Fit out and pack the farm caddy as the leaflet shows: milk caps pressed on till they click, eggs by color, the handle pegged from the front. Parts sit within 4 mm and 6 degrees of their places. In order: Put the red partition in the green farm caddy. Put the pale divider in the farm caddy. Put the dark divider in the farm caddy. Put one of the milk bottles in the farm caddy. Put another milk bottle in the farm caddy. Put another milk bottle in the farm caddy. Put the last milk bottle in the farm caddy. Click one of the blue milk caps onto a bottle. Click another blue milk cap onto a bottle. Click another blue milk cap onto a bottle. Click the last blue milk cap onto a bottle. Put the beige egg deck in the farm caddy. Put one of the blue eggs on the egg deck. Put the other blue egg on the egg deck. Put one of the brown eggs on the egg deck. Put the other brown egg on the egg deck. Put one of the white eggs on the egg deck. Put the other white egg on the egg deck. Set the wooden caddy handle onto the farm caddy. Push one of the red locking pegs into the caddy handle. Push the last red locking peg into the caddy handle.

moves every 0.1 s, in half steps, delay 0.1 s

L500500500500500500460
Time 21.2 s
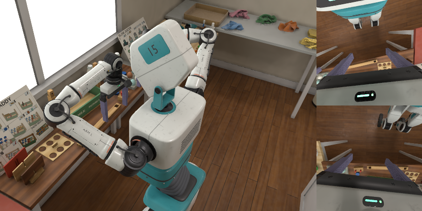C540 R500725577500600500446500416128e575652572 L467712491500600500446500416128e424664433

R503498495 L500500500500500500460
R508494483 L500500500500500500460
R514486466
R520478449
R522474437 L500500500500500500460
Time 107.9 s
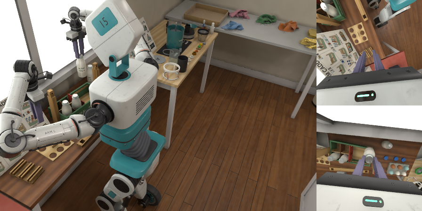C540 R394721619500600501539500592031e468663628 L383716479500600500573500432026e389681411

R451514389500446500500e443494461
R451514389500446500500e440500456
R451512389498446502500e437504451
R453514389498446500500e436508445
R453514389500446500500e438510439
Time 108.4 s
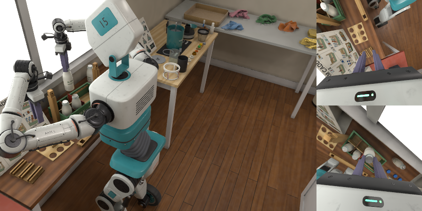C540 R381725588500600500487500599031e451663614 L383716479500600500573500432026e389681411

R457518398500450502500e444512440
R462520414500458502500
R474518441500470502500
R487514466500484500500
R494506489500494500500
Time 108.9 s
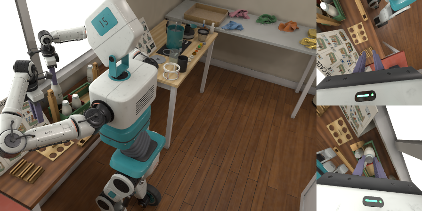C540 R372731568500600500454500589031e439667601 L383717479500600500573500432026e389681411

hold
hold
hold
R500506500
R500514502
R500528502
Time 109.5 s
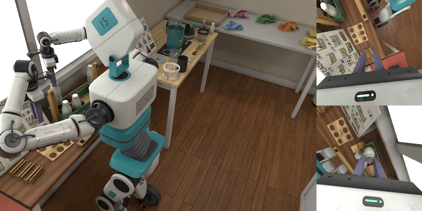C540 R372732568500600500454500589031e439668601 L383716479500600500573500432026e389681411

R500540500
R500552500498500498500
R500558500
R500562500500500500500
R502558500
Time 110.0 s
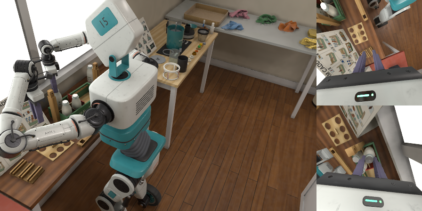C540 R371747568501600499454501589031e437675604 L383717479500600500573500432026e389681411

R500544500
R500530500
R500520500
R500512500
R500506498
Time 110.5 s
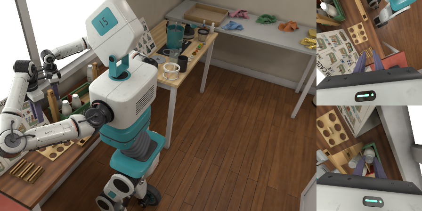C540 R371757568500600500454500589031e436679604 L383717479500600500573500432026e389681411

hold
hold
R500498500
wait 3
R500500500500500500523
hold
hold
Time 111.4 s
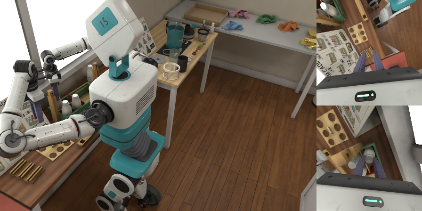C540 R371757568500600500454500589031e436679604 L383716479500600500573500432026e389681411

hold
hold
hold
hold
R500488500
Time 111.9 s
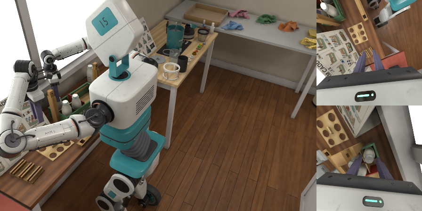C540 R371757568500600500454500589054e436679604 L383716479500600500573500432026e389681411

R500468500
R500438500
R502414502
R506408510500502502500
R509416525499504504500
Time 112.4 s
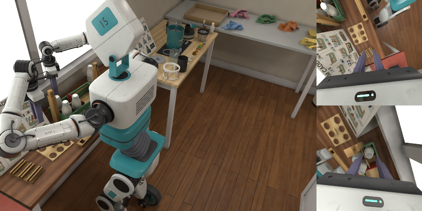C540 R372742568500600500454500589054e438674604 L383717479500600500573500432026e389681411

R515444551496508509500
R524474575493512513500
R532496595492516517500
R534510604492518519500
R536514606492518519500e597514581
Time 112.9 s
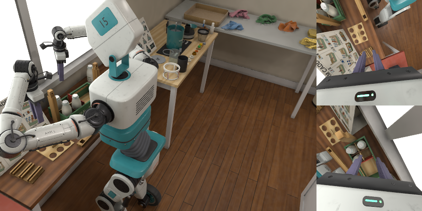C540 R378732587487599495464500593054e452668619 L383717479500600500573500432026e389681411

R535516608494518519500
R535514610496516520500
R535514610496516520500
R535514610496518520500
R537514611496518520500
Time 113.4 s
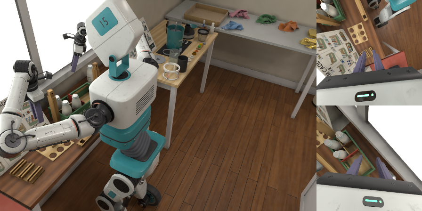C540 R388736621465593494482500598054e486678640 L383716479500600500573500432026e389681411

R537512611498518520500e590532520
R535512610498518520500
R533514608498518520500
R534520606500518518500
R526532586501514515500
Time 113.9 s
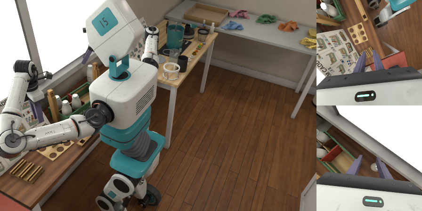C540 R398741651447585499499501600054e509688644 L383716479500600500573500432026e389681411

R519548560502510511500
R511550533
R503540513502502502500
R500524502
hold
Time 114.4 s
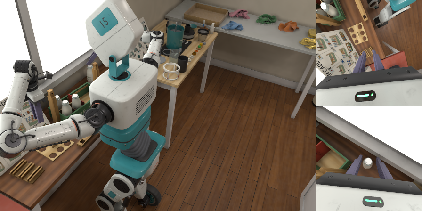C540 R401752660442582502503500600054e513693644 L383716479500600500573500432026e389681411

hold
R500500500
hold
R500510500
R500522500
R500534500
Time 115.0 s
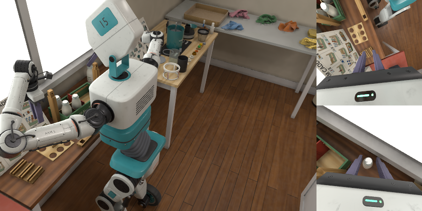C540 R401753660443582502504500600054e513693644 L383716479500600500573500432026e389681411

R500542500
R500536498e494500501
R500522500
R500508500
R500504500498500500500
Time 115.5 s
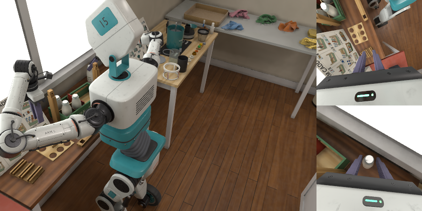C540 R401762660443582502504500600054e512694644 L383716479500600500573500432026e389681411

hold
hold
R500500498500500500460
R500500498500500500460
R500500500500500500460
hold
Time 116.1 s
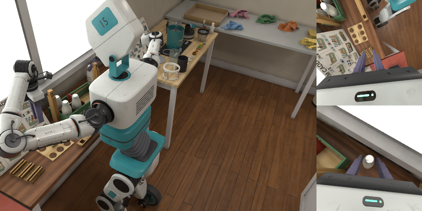C540 R401762660443582502504500600053e512694644 L383716479500600500573500432026e389681411

R500500500500500500460
R500500500500500500490
R500500500500500500490
R500500500500500500490
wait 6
R500482500
R500460498
R498424498
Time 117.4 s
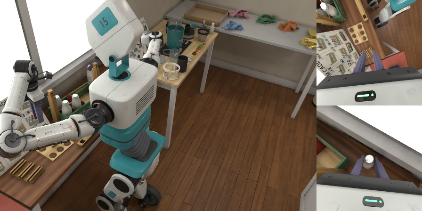C540 R401760660443582501504501600038e513693644 L383717479500600500573500432026e389681411

R500400498
R500384502
R498378502
R498376500e488466497
R498378498e484462497
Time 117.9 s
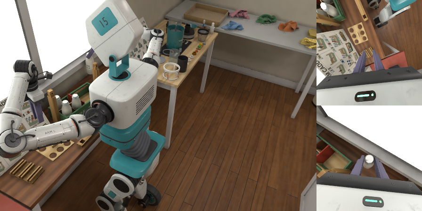C540 R401731660443582501503501600038e512687643 L383716479500600500573500432026e389681411

R495394487502498502500e484470497
R490418469502492502500e482472496
R482456441502484502500
R476492415500476500500
R470518397500470500500
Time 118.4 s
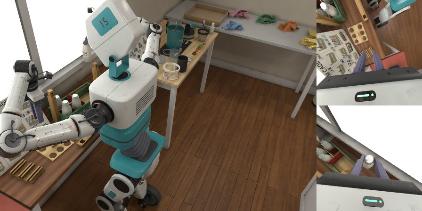C540 R398711650443582497495500600038e507680642 L383716479500600500573500432026e389681411

R468528388500468502500
R468534384500466500500
R468534384498466500500e461496500
R468532386498466500500e458490497
R470532387500468500500
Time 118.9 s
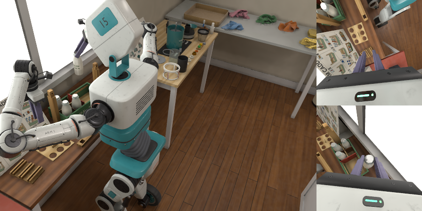C540 R389720618447582479464501593038e497680642 L383716479500600500573500432026e389681411

R470534387500468500500
R472532387500468500500
R474534398500470500500
R478534413500474502500
R484528441500482502500e463504490
